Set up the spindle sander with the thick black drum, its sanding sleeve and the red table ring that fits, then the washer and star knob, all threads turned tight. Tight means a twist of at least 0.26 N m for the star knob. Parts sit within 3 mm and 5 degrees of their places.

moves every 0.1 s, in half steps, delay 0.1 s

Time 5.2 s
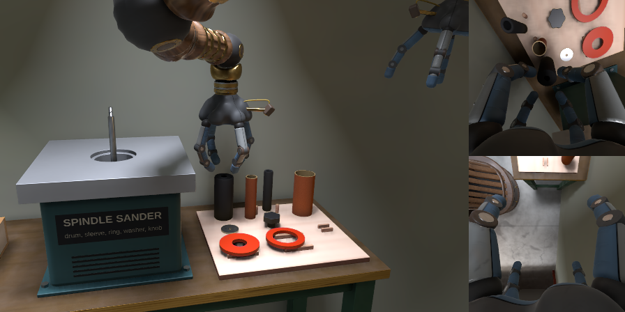C517 R622523493489599500550505586195t500390679i609500679m500609679r391500679e725466450 L495580493500600500558500418064t500542679i542500679m500458679r458500679e472492391

L503496499500500500500
L503496499
hold
hold
hold
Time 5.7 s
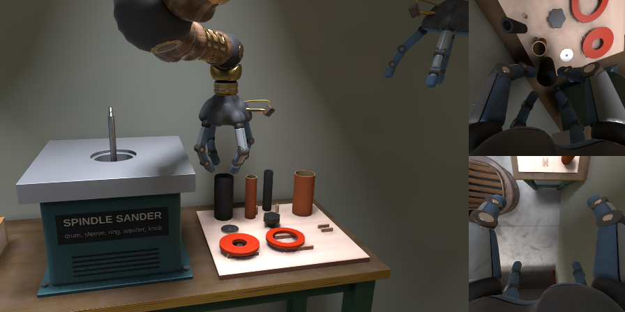C517 R622523493489599500550505586195t500390679i609500679m500609679r391500679e725466450 L495580493500600500558500418064t500542679i542500679m500458679r458500679e472492391

hold
L505496498
L507494498
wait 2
L501500498
L499508497
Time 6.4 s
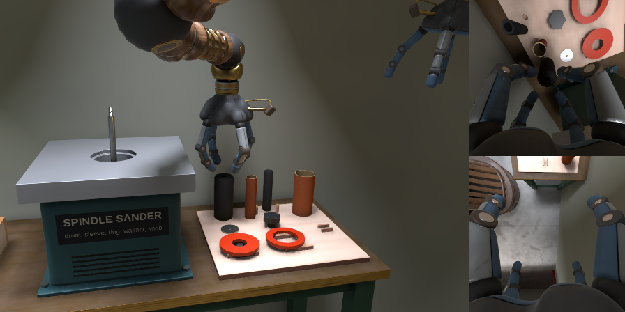C517 R622523493489599500550505586195t500390679i609500679m500609679r391500679e725466450 L496579493500600500558500418064t500542679i542500679m500458679r458500679e472492391

L499518497
L501532498
L501544498e517516513
L501546498e517514513
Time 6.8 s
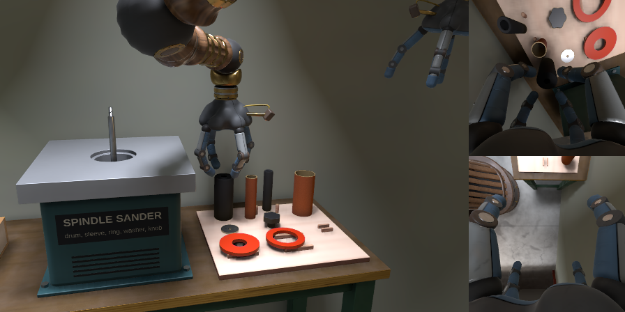C517 R622523493489599500550505586195t500390679i609500679m500609679r391500679e725466450 L495584493501600500558500418064t500542679i542500679m500458679r458500679e474494392

L501540498t500497500i498500500m500503500r503500500
L503528497t500495500i495500500m500505500r505500500
L503516497t500495500m500505500
L503506499t500495500i495500500m500505500r505500500
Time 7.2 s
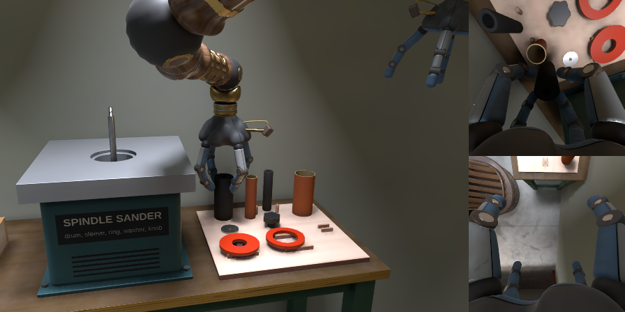C517 R622523493489599500550505586195t500390679i609500679m500609679r391500679e725466450 L495593493501600500558499418060t500539679i540500679m500460679r460500679e476497392

Lt500495500i495500500m500505500r505500500
Lt500495500i495500500m500505500r505500500
Lt500495500i495500500m500505500r501500500
Lt500499500i495500500m500501500r499500500
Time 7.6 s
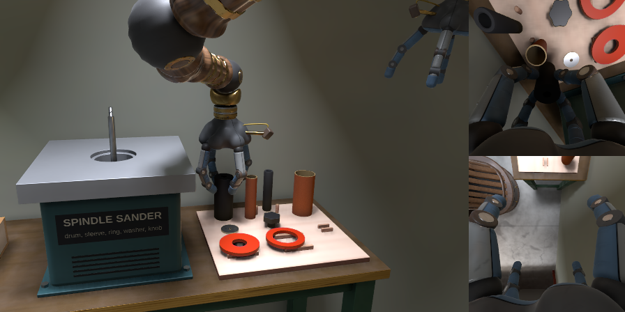C517 R622523493489599500550505586195t500390679i609500679m500609679r391500679e725466450 L495594493501600500558500418048t500533679i534500679m500465679r465500679e477498392

Li495500500
Lt500497499i499500500m500504499r503500499
Lt500487495i487500494m500518493r517500493
Lt500478489i474500485m500531484r531500485
L503494497t500473485i465500478m500539477r538500478
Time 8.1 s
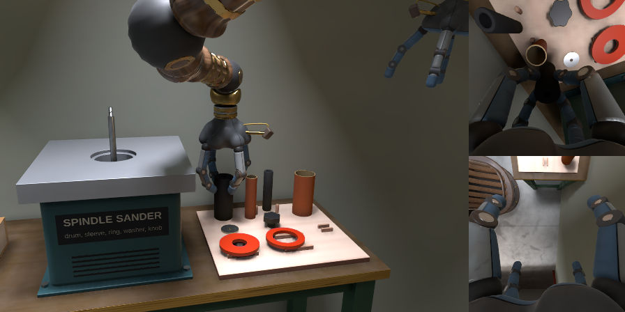C517 R622523493489599500550505586195t500390679i609500679m500609679r391500679e725466450 L495594493501600500558500418045t500532679i531500679m500467680r465500679e477498392

L503488497
L501476498r536500479
L501464498
L501448498
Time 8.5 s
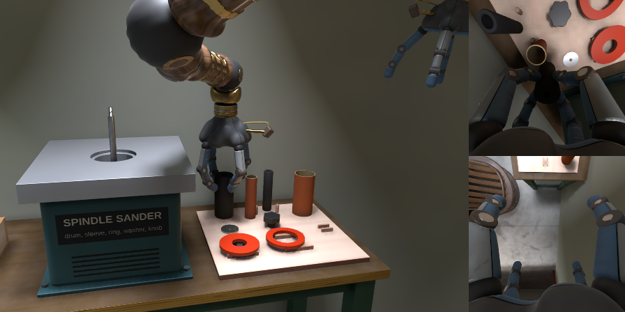C517 R622523493489599500550505586195t500390679i609500679m500609679r391500679e725466450 L495592493500600500558500418043t500530678i529500678m500468679r467500678e476497392

L501432496e485468505
L496416494e480460503
L493404491e478458500
L490398488e477456498
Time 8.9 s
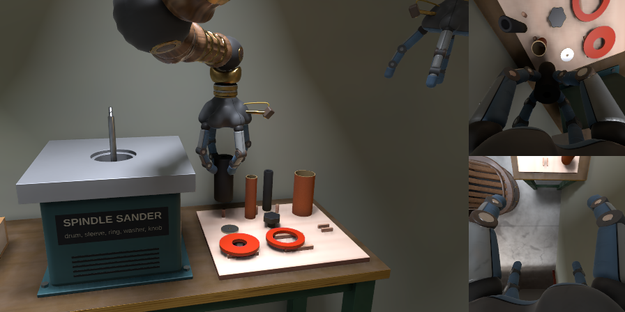C517 R622523493489599500550505586195t500390679i609500679m500609679r391500679e725466450 L494579492500600500558500418043t500530678i529500678m500468679r467500678e471491391

L484396485e477454498
L479398481e477454493
L474400477e476454489
L468402473e476454484
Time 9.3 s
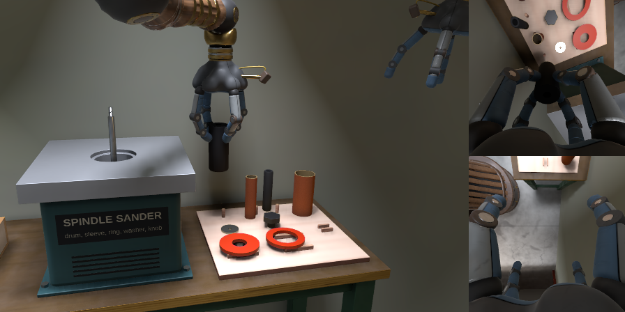C517 R622523493489599500550505586195t500390679i609500679m500609679r391500679e725466450 L491557489500600501558500418043t500530678i529499678m500468679r467500678e465481387

L463406469e476454480
L455410466e477458476
L450414462e478458474
L446420456e478462468
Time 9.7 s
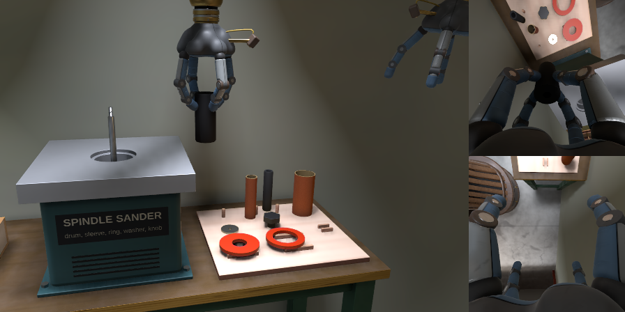C517 R622523493489599500550505586195t500390679i609500679m500609679r391500679e725466450 L482536483500600501558500418043t500530678i529499678m500468679r467500678e459472380

L443426453e479462466
L438432450e480466462
L434438449i467502480m501538477r536499479e482468459
L429446445e483472455
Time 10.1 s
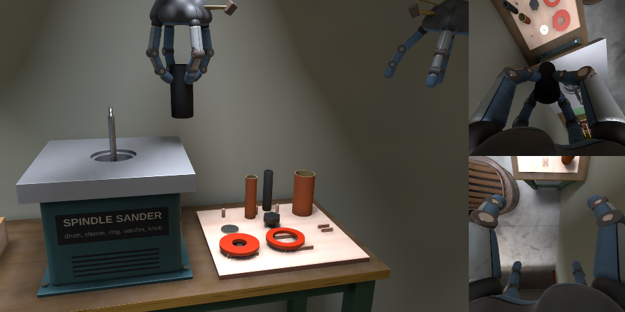C517 R622523493489599500550505586195t500390679i609500679m500609679r391500679e725466450 L469520473500600501558500418043t500530678i529499678m500468679r467500678e453463369

L428452442e485474456
L428462442e487480454
L428470442e490488458
L435482447e493492463
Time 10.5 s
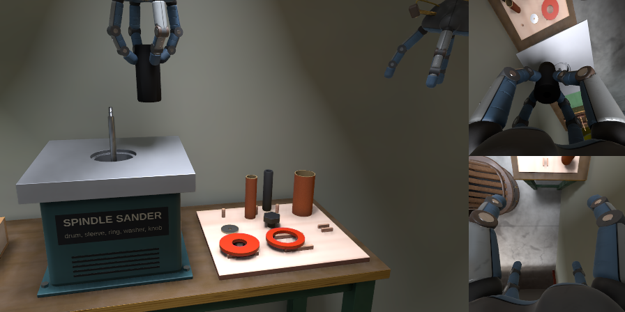C517 R622523493489599500550505586195t500390679i609500679m500609679r391500679e725466450 L452511461501600500558500418043t500530678i529500678m500468679r467500678e449458357

L444492455e495496468
L461500468e498498484
L476504478
L490504488
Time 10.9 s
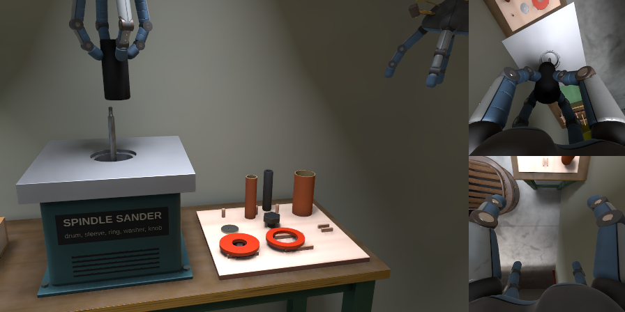C517 R622523493489599500550505586195t500390679i609500679m500609679r391500679e725466450 L439509451501600500558500418043t500530678i529500678m500468679r467500678e448457347

L497502492
hold
hold
hold
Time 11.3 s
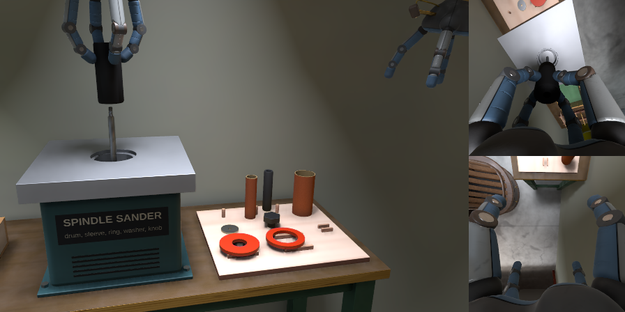C517 R622523493489599500550505586195t500390679i609500679m500609679r391500679e725466450 L437510449500600500558500418043t500530678i529500678m500468679r467500678e448458346

hold
hold
L503496499
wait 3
L504502495
L504508495501500503500
L504512495
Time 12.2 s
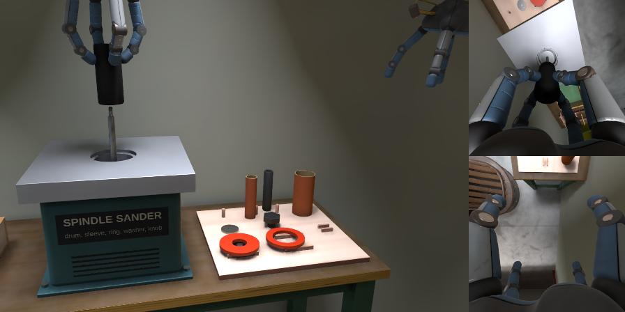C517 R622523493489599500550505586195t500390679i609500679m500609679r391500679e725466450 L437511449500600500558500418043t500530678i529500678m500468679r467500678e448458346

L503512497499500502500
L503518497
L503526497i467500480m499538476r536500479
L503536497e503518503
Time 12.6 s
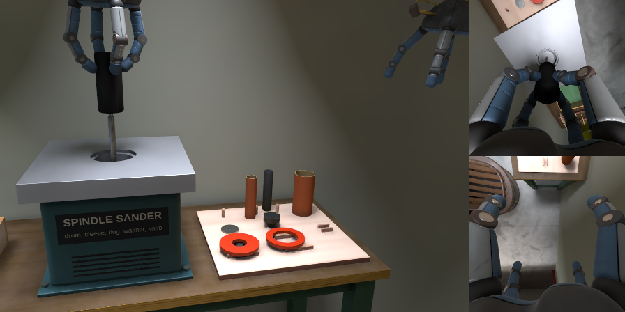C517 R622523493489599500550505586195t500390679i609500679m500609679r391500679e725466450 L437516449499600500558500418043t500530678i529500678m500468679r467500678e448461346

L503542497e503520508
L503554497e506532507
L503564499e507534505
L503570499e508536507
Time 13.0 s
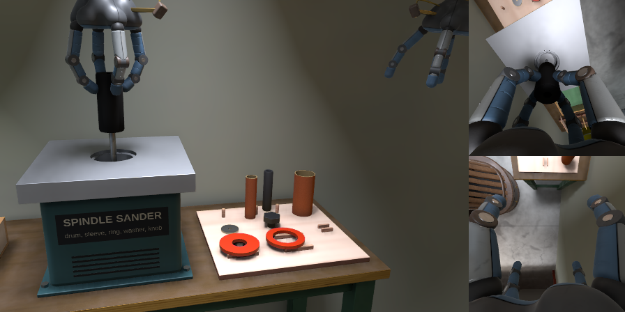C517 R622523493489599500550505586195t500390679i609500679m500609679r391500679e725466450 L437527449499600500558500418043t500530679i529500678m500468679r467500678e449466345

L503570497e509538505
L503562497e509536505
L503552497e508530507
L505540498e507522505
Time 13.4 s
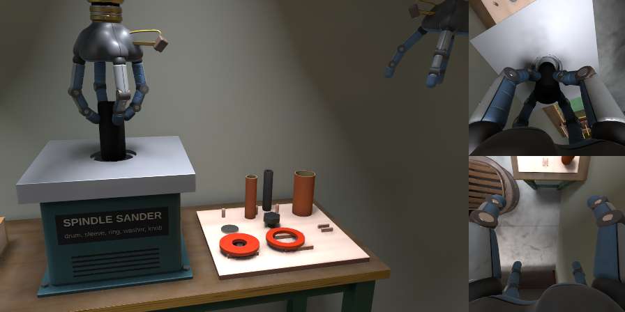C517 R622523493489599500550505586195t500390679i609500679m500609679r391500679e725466450 L437542449499600500558500418043t500530679i529500678m500468679r467500678e450473345

L505528498e505516508
L505518498e504512506
L505516498m501538477e503510508
hold
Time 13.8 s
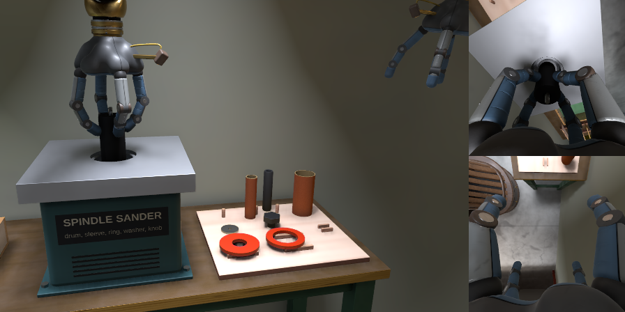C517 R622523493489599500550505586195t500390679i609500679m500609679r391500679e725466450 L437547449499600500558501418043t500530678i529499677m499467679r467500678e451476345

hold
hold
hold
L505516498
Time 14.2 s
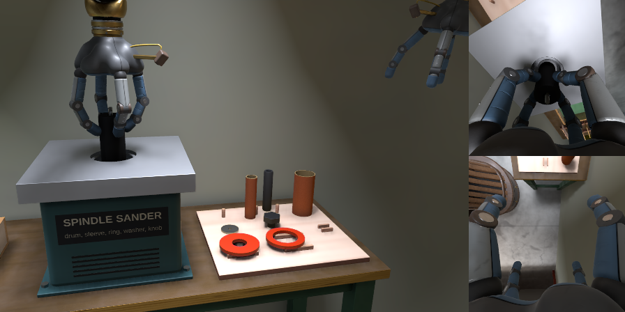C517 R622523493489599500550505586195t500390679i609500679m500609679r391500679e724466451 L437547449499600500558501418043t500530678i529499677m499467679r466500678e451476345

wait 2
L505514498t500487494i482501491m500521491r520500491
L505508498t500501500i499500500m500501500r501500500
L503504497i501500500m500499500r499500500
L503500497t500501500i501500500m500499500r499500500
Lt500501500i502500500m500499500r499500500
Lt500502500i502500500m500498500r498500500
Lt500509500i509501501m501494500r493500500
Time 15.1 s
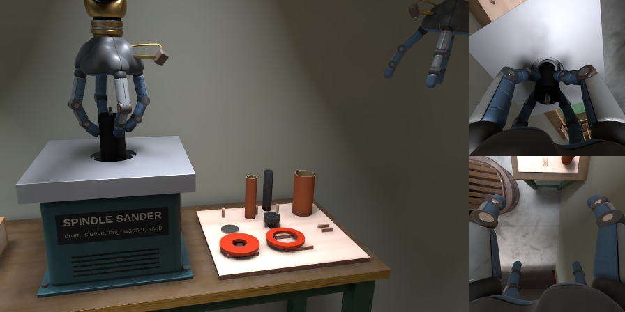C517 R622523493489599500550505586195t500390679i609500679m500609679r391500679e725466451 L437547449499600500558500418048t500532678i531499678m499465679r464500679e451476345

Lt500505500i504501501m501497500r497500500
L503492499t500508500i508501501m501494500r494500500
L503486499t500506500i508500500m500494500r495500500
L503476499i507500500r496500500
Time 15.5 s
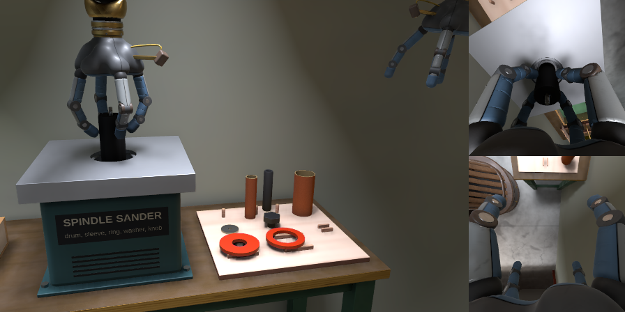C517 R622523493489599500550505586195t500390679i609500679m500609679r391500679e725466450 L437547449499600500558500418059t500539678i537500679m500460679r459500679e451476345

L504462500
L507448498
L515438501e493468512
L526438510e494466521
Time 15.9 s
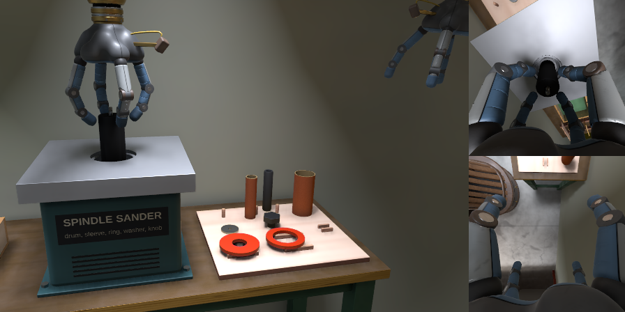C517 R622523493489599500550505586195t500390679i609500679m500609679r391500679e725466450 L438539449499600500558501418069t500544678i544500679m500455679r455500679e451473345

L540446518e497476529
L559464525e502488535
L576484531e505498543
L586502537e510512551
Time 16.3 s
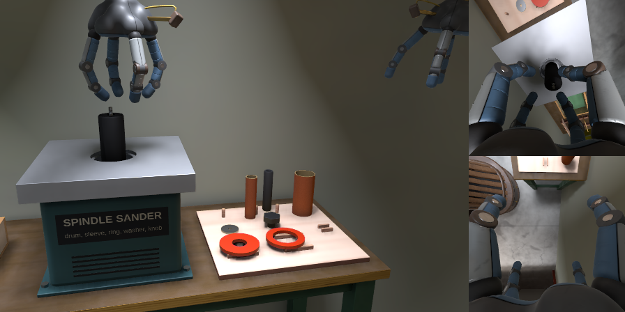C517 R622523493489599500550505586195t500390679i609500679m500609679r391500679e725466450 L448528454499600500558501418070t500544678i544500679m500455679r455500679e450468351

L592514540e513518554
L596524541501500498500e516522558
L594530540e519520563
L592534540
